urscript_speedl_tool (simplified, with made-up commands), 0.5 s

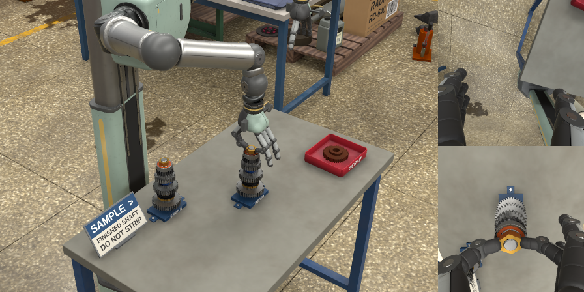R 101 1049 1534, 0 100 0, 83 0 -55, 23, tips 0 -22 129, 23 78 145, 0 19 130, -23 78 145. L 300 943 2132, 0 100 0, -43 0 -91, 126, tips 0 76 145, 23 -74 147, 0 -74 147, -23 -74 147. Base. Camera 2048, 0 56 83, 100 0 0

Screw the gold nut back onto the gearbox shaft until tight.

right: speedl(in_tool([0.000, 0.001, 0.001, 0.00, 0.00, -0.38]), a=5)
right: rq_move(191)
right: set_thumb([0.000, -0.015, 0.001])
right: set_index([0.000, 0.000, 0.000])
right: set_middle([0.000, 0.016, 0.001])
right: set_ring([0.000, 0.000, 0.000])
left: speedl(in_tool([0.000, 0.000, 0.000, 0.00, 0.00, 0.00]), a=5)
left: rq_move(0)
left: set_thumb([0.000, 0.000, 0.000])
left: set_index([0.000, 0.000, 0.000])
left: set_middle([0.000, 0.000, 0.000])
left: set_ring([0.000, 0.000, 0.000])
set_base([0.000, 0.000, 0.000])
